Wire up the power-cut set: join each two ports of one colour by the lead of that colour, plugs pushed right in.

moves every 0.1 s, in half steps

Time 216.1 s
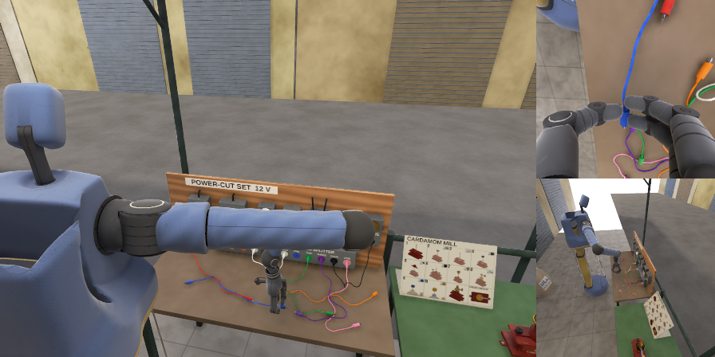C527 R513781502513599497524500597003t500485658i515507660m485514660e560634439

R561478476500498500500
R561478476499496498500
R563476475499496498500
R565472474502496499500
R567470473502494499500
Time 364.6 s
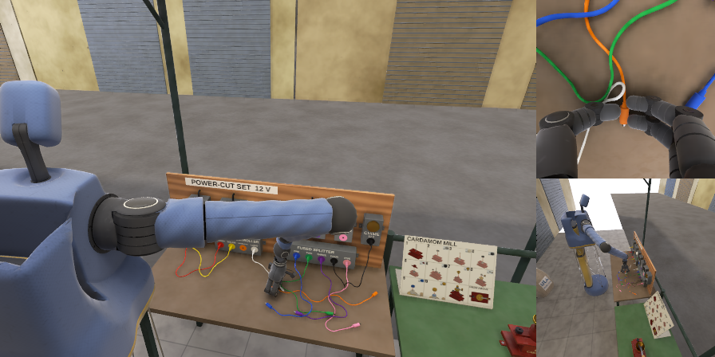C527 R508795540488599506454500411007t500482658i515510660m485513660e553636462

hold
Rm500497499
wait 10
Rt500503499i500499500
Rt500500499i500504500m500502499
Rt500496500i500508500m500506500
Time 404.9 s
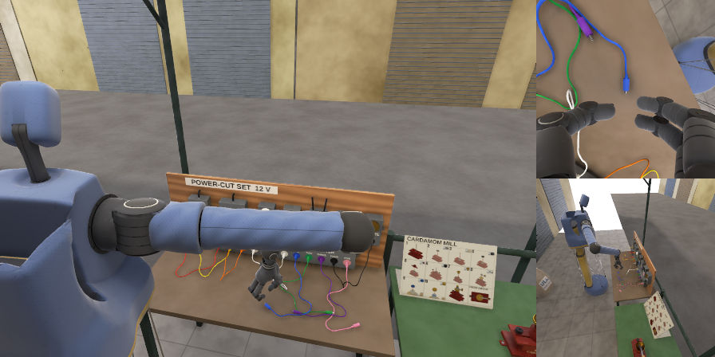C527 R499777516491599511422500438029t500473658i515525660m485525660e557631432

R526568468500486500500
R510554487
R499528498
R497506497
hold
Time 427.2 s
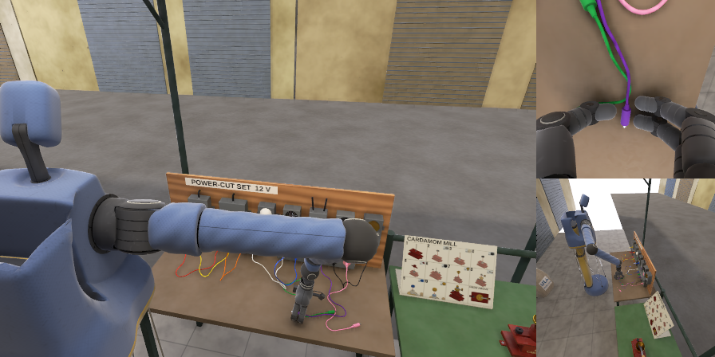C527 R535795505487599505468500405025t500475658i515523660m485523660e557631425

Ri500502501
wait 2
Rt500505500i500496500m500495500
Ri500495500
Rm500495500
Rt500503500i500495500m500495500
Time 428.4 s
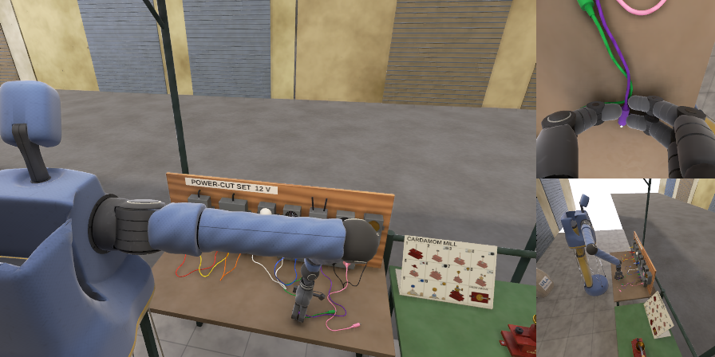C527 R535795505487599505468500405007t500483659i515512660m485512660e557631425

Rt500499500i500495500m500501500
Ri500494499
Ri500494499
Ri500494499
Ri500494500
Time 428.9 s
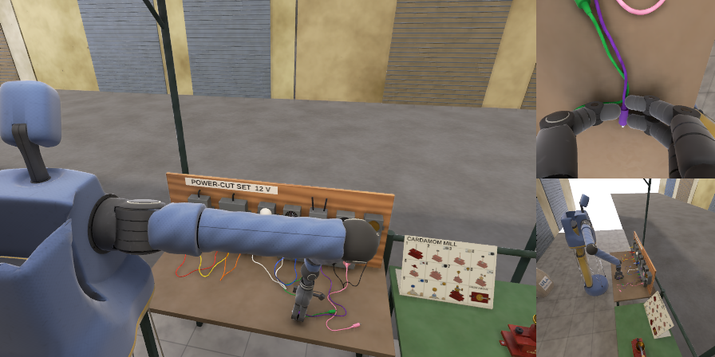C527 R535795505487599505468500405007t500481659i515508661m485513660e557631425

Rt500504499i500498499m500498499
Rt500507497i500496497m500495498
Rt500511495i500494496m500493497
Rt500508496i500495497m500495498
Rt500506497
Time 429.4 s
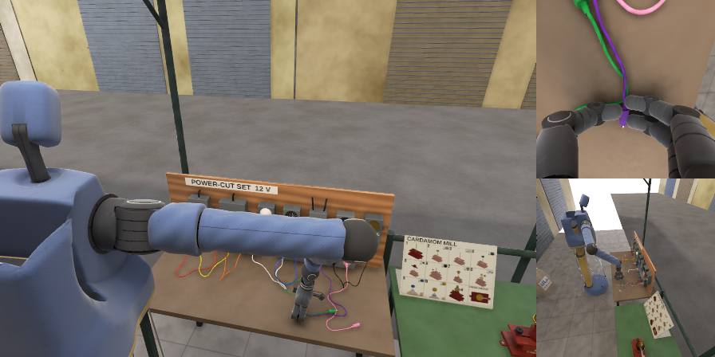C527 R535795505487599505468500405004t500484659i515508660m485512660e557631425

Rt500506497
Rt500507497i500494497m500494497
hold
hold
Rt500508496i500493496m500493497
hold
Rt500509495i500492496m500492496
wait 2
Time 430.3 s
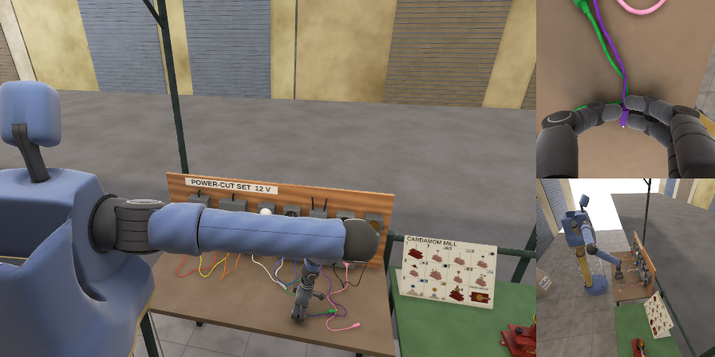C527 R535795505487599505468500405004t500484659i515507660m485512660e557631425

R497472499
R499442498500502500500
R504410500500518500500
R508390503500534500500
R513378506500546500500
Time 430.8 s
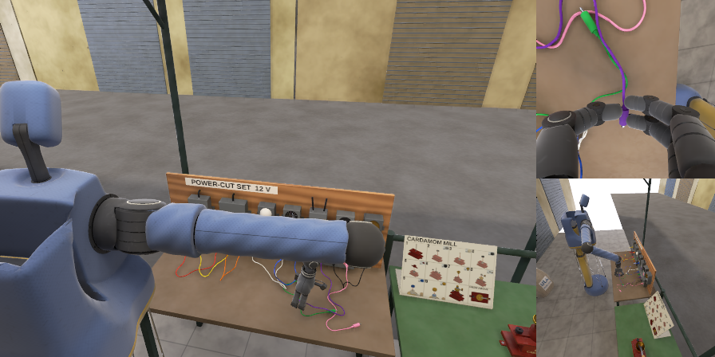C527 R537774505488599507452501412003t500484659i515507661m485512660e556625414

R516378507500552500500
R516380509500554500500e493480440
R517382510498554501500e492488447
R517390517499554503500
R519400525500556500500
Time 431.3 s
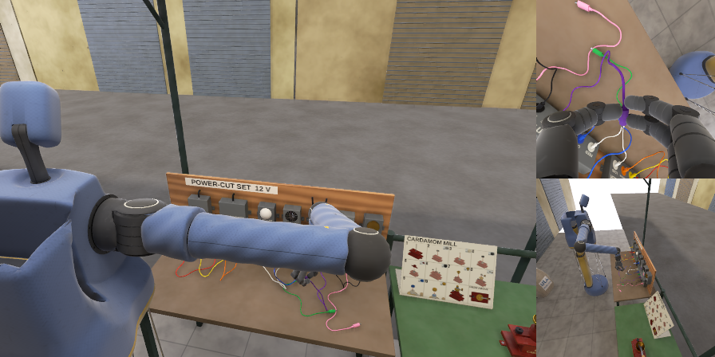C527 R541747508492599512419501442003t500484659i515507661m485512660e554619398

R521420541500556500500
R523440558498556501500
R525472578498554501500
R525500595499550498500
R524526604499544498500
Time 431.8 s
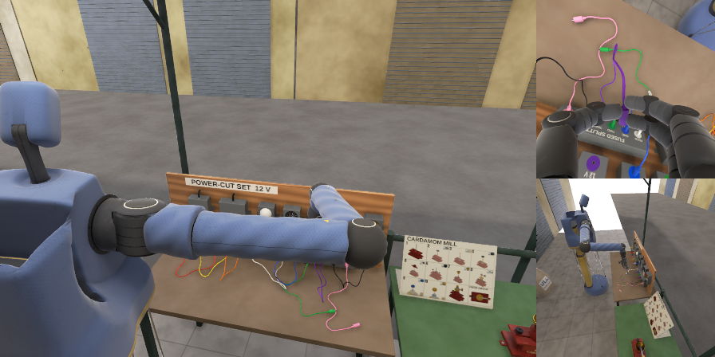C527 R549736528499599514400500493003t500484659i515507661m485512660e556621410

R522538603499538498500
R521540601501532497500
R519532596503526497500e501522599
R514518578502518499500e498512581
R511504560502512499500
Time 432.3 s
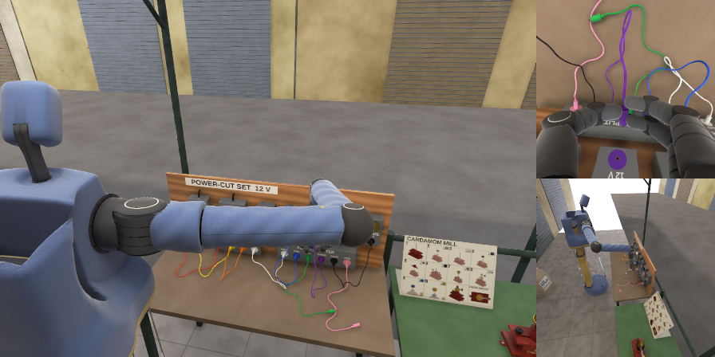C527 R555745553502599514402499517003t500484659i515507661m485512660e557627437

R511498549501506497500
R510496548501504497500
R508492546
R507490538
R503492523
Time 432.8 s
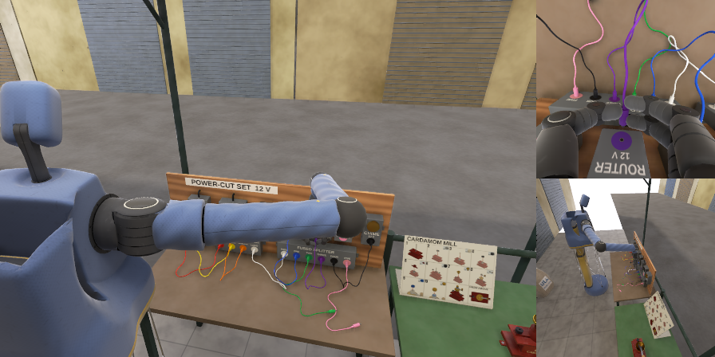C527 R558744566503599514402500520003t500484659i515507661m485512660e556629449

hold
hold
hold
hold
hold
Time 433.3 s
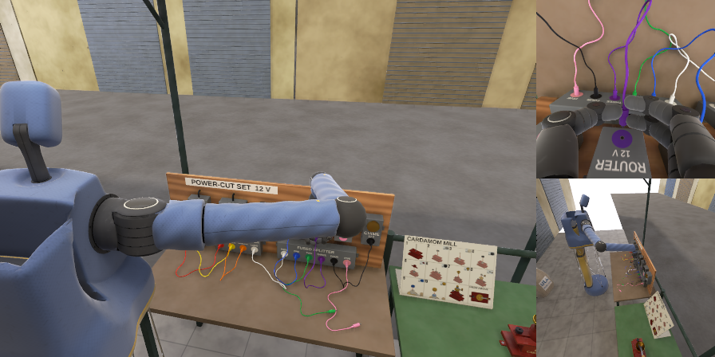C527 R558744566503599514402500520003t500484659i515507661m485512660e556629450

hold
hold
R497496499
R497496503
R499498507
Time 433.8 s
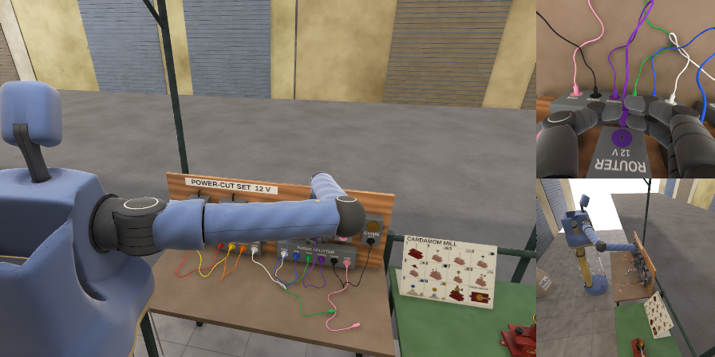C527 R558744567503599514402500520003t500484659i515507661m485512660e556629450

R499500509
R499498509
R499498509
R499498509499502498500
R499498509
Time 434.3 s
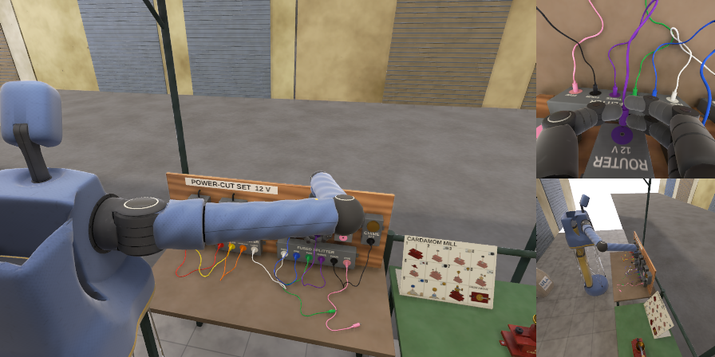C527 R558745570504599514402501521003t500484659i515507661m485512660e555630453

R499498509
R499498507
R499498509498500501500
R499496509
R499496509
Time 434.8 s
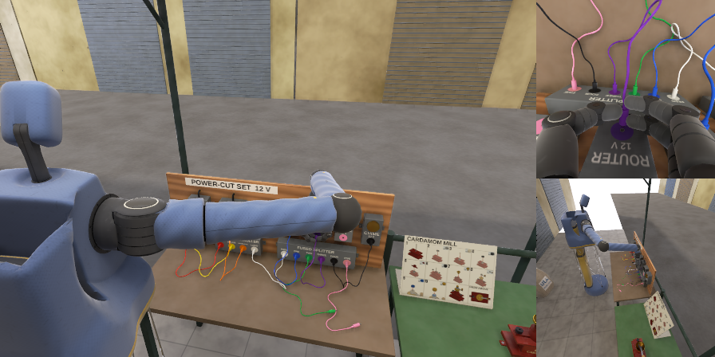C527 R559745572503599513402500520003t500484659i515507661m485512660e554630457

R499496509
R499496509
R501496508
R499496509
R497496497
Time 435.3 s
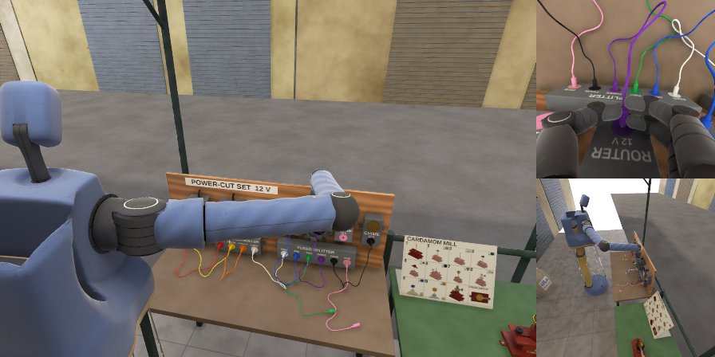C527 R559745575503599513402500521003t500484659i515507661m485512660e554631459

hold
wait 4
Rt500510495i500492495m500491496
R496496501t500515491i500488492m500488493
Rt500516491i500487492m500487493
R496496501
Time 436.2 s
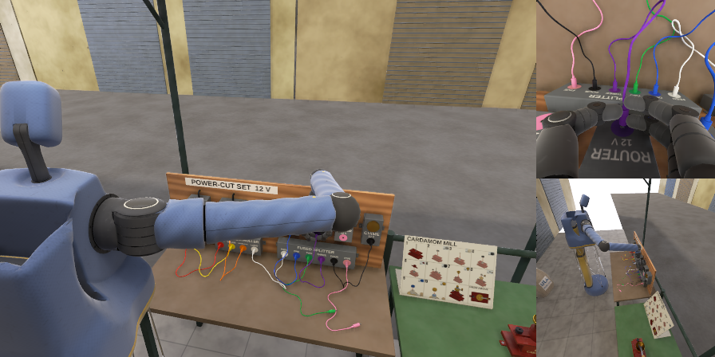C527 R559746574503599513402501521003t500484659i515507660m485512661e554631459

R497496503
Rt500516490
R496498506
R497498510
R498496512
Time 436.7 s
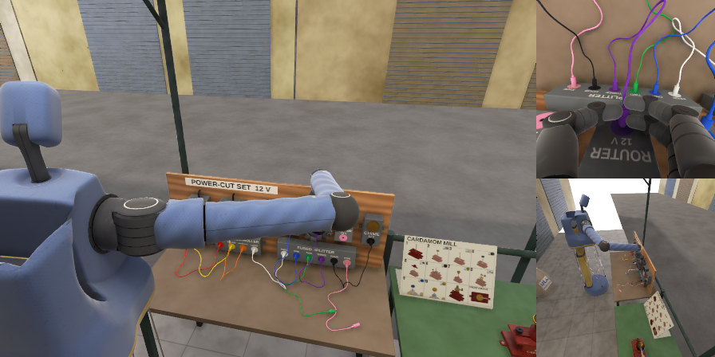C527 R559746575503599513402501521002t500484659i515506660m485512660e553631460

R499496513
R500496515
R500496515
R501496519
R500496522
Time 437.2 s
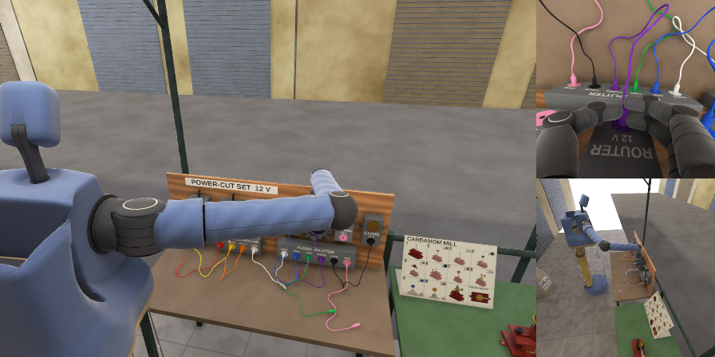C527 R560746576503599512402501521002t500484659i515506660m485512661e553631462

R496498500
hold
R497498499
hold
hold
hold
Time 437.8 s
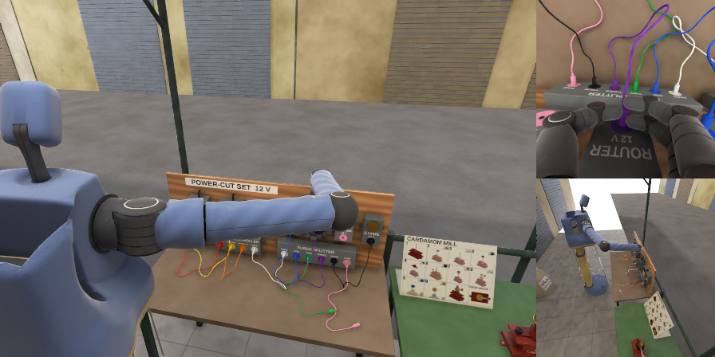C527 R560746576503599513402501521002t500484659i515506660m485511660e553631461

R497494503
R497492503m500487493
Rt500511493i500494495m500492495
Rt500501498i500505499m500502498
Rt500494500i500511499m500508499
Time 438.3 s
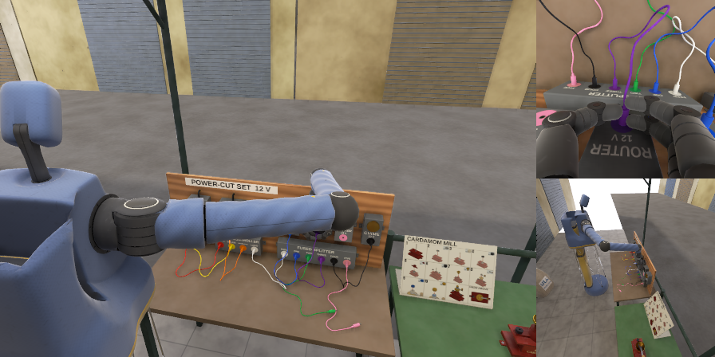C527 R560745576503599513402500521005t500484659i515509659m485513660e553631461

Rt500493501i500513500m500509500
Rt500493501i500511501
Rt500498500i500506501
Rm500502500
Ri500500501m500502500
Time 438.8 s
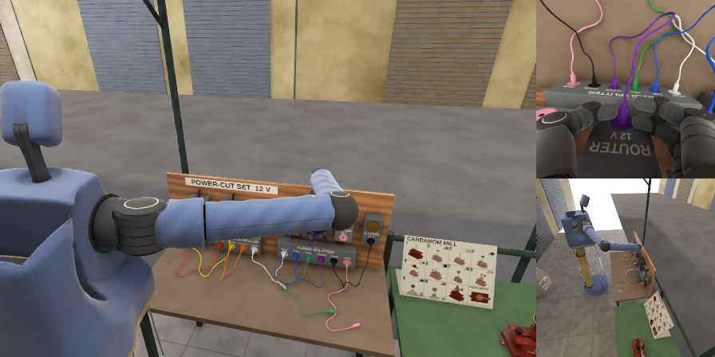C527 R559745577503599513402500520021t500477659i515521660m485521660e553631461

Rm500501500
Ri500499500m500499500
Rm500499500
R497492497
R496478489
R493462477499502498500
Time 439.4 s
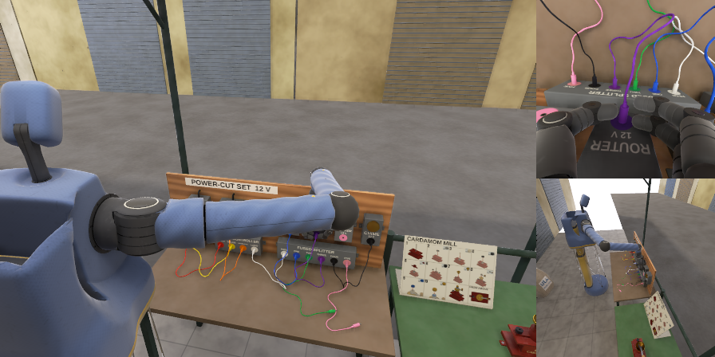C527 R559744576503599513402501521020t500478659i515520660m485521660e554631460

R491466450500508500500
R489480425500516500500
R492500398500526500500
R495514384500534500500i500501500m500501500
R499524378501542502500
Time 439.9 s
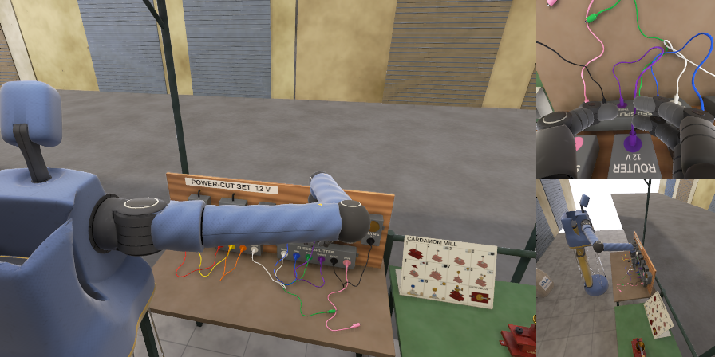C527 R558741554507599512408502538020t500478659i515520660m485521660e557628440

R502528381501546502500t500499500i500502500m500502500
R506532392501552502500m500501500
R511534403500556500500t500498500i500502500m500502500
R515534414500556500500
R518536422500556500500t500497500i500502500m500502500
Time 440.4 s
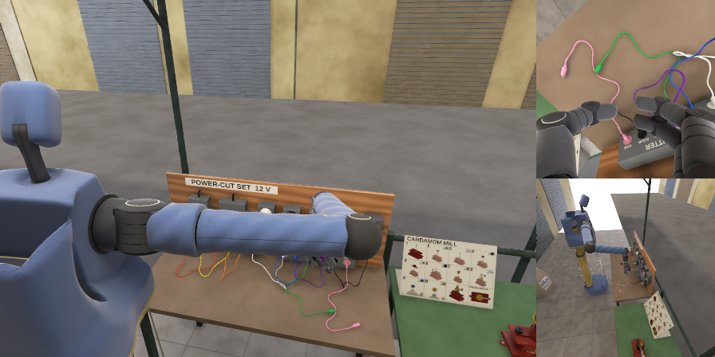C527 R561751527511599508437501577024t500476659i515523660m485523660e557625419

R521538427500556500500
R519544428500556500500t500498500i500502500m500502500
R516566438500550500500
R513590447500542500500
R508606467502526499500
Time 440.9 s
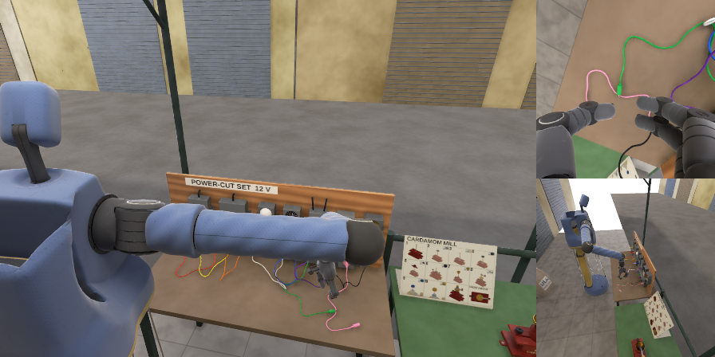C527 R566768509514599502480501598029t500474659i515525660m485525660e557625415

R503610481502512499500
R499586492
R497558497
R497526497
hold
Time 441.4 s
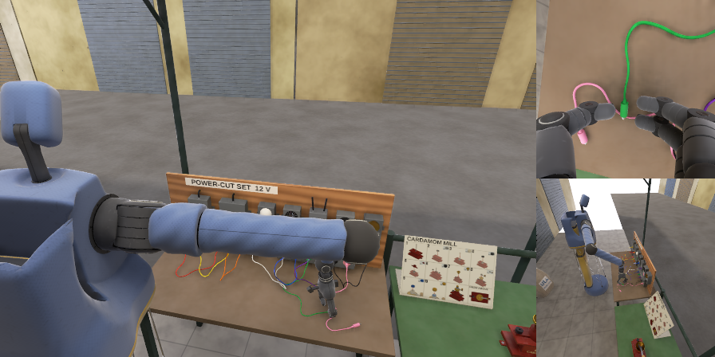C527 R567789507514599502485500599029t500474659i515525660m485525660e557631423

hold
R497496499
R497498499
hold
hold
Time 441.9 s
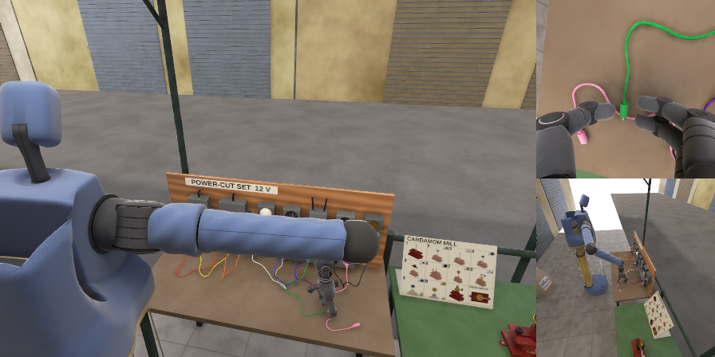C527 R567789507514599502485500599029t500474659i515525660m485525660e557631423

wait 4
R499496496
hold
hold
hold
R497498499m500499500
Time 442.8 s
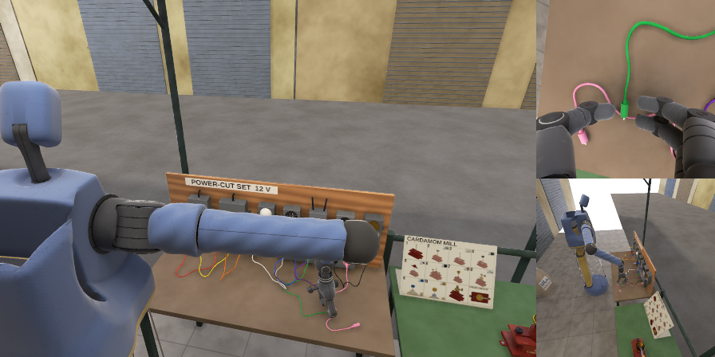C527 R567788507514599502485500599029t500474659i515525660m485525660e557630423

R499500498500502500500
R501504497t500502500i500498500m500498500
R501506497t500502500
R501506497t500501499i500499499
R501506497500502500500t500503499i500497499m500497499
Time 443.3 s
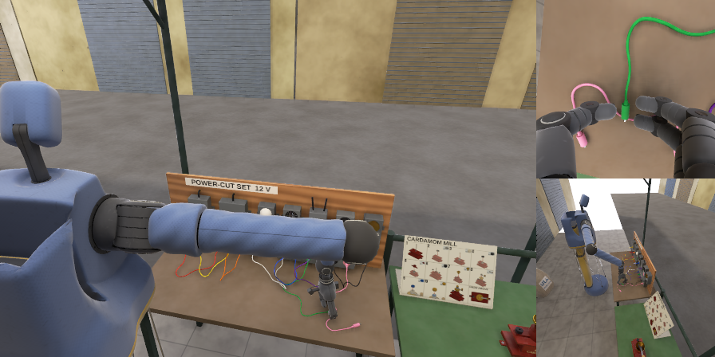C527 R568791506514599502486500599026t500475658i515523660m485523660e557631424

R499506498t500500499i500499500m500499500
R499506498t500502499i500497499m500497499
R500506500t500499500i500501500m500500501
R498506501t500501500i500499500m500498500
R497506499t500501501m500500501
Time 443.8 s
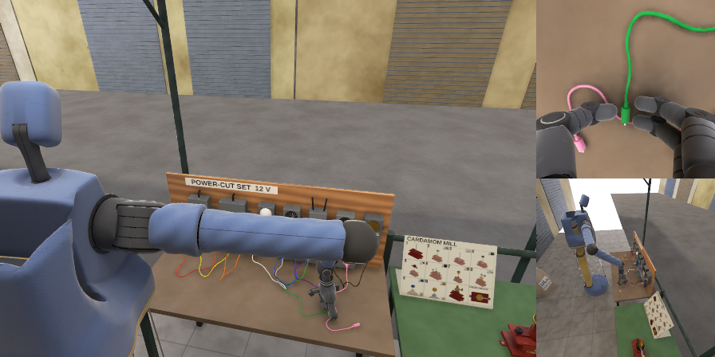C527 R568793506514599502487500599023t500476658i515522660m485521660e557633425

R497506497t500501500m500499499
R497506499t500500501m500501500
R497506499
R499506498t500501500m500500501
R499496496t500501500
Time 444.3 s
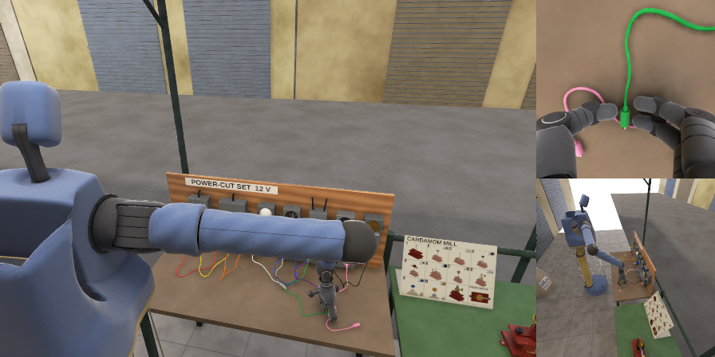C527 R568795507514599502487500599022t500477659i515521658m485521660e557633426

R499494496i500501502
hold
Ri500500501m500500499
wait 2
Rt500505500i500495500m500495500
hold
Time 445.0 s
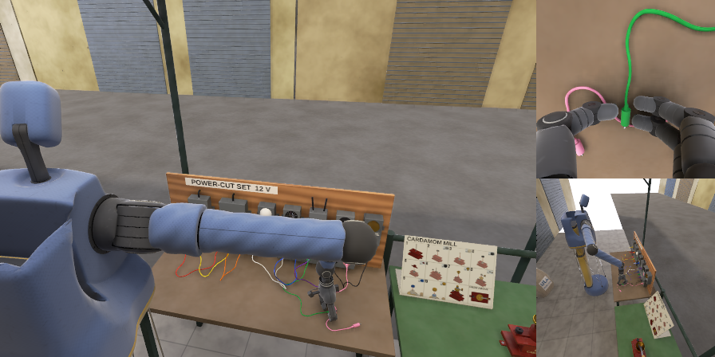C527 R568795506514599502487500599019t500479659i515520660m485520660e557633426

Ri500495500
Rt500503500i500496500m500495500
Rt500503500i500496500m500495500
Rt500503500i500496501m500495500
Rt500499500i500496501m500501500
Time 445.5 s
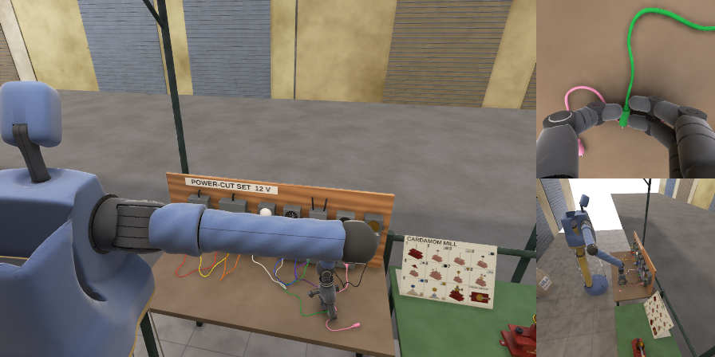C527 R568795506514599502487500599007t500484659i515514660m485514660e557633426

Ri500495501
Ri500495500
Ri500495500
Ri500495500
Rt500502499i500499499m500499499
